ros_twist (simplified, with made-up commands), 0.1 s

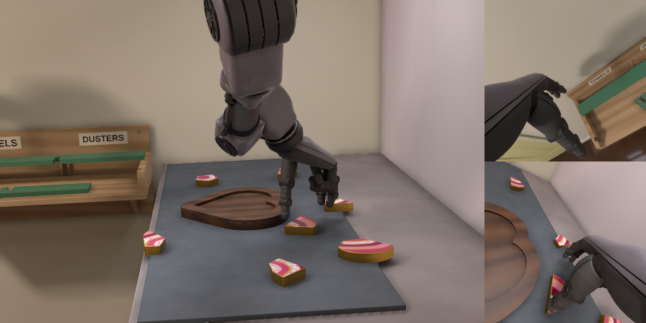R 183 -426 48, 0 -1 -100, 58 -81 0, 84, tips 15 -3 125, 25 96 126, 5 97 125, -11 40 66, -27 38 59. L 592 425 264, 0 0 -100, -100 0 0, 96, tips 15 12 123, 26 -105 124, 5 -106 125, -16 -106 122, -40 -102 103. Camera -958 -253 404, 97 -5 -23, -6 -100 -4

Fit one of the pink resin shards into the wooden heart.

right_twist: {linear: {x: -0.057, y: 0.029, z: 0.001}, angular: {x: 0.07, y: 0.03, z: 1.27}}
right_gripper: {position: 0.077}
right_thumb: {thumb_x: 0.001, thumb_y: 0.073, thumb_z: 0.011}
right_index: {index_x: -0.002, index_y: -0.037, index_z: 0.005}
right_middle: {middle_x: 0.000, middle_y: -0.041, middle_z: 0.000}
right_ring: {ring_x: 0.000, ring_y: -0.007, ring_z: -0.015}
right_little: {little_x: 0.000, little_y: -0.010, little_z: -0.015}
left_twist: {linear: {x: 0.000, y: 0.000, z: 0.000}, angular: {x: 0.00, y: 0.00, z: 0.00}}
left_gripper: {position: 0.096}
left_thumb: {thumb_x: 0.000, thumb_y: 0.000, thumb_z: 0.000}
left_index: {index_x: 0.000, index_y: 0.000, index_z: 0.000}
left_middle: {middle_x: 0.000, middle_y: 0.000, middle_z: 0.000}
left_ring: {ring_x: 0.000, ring_y: 0.000, ring_z: 0.000}
left_little: {little_x: 0.000, little_y: 0.000, little_z: 0.000}
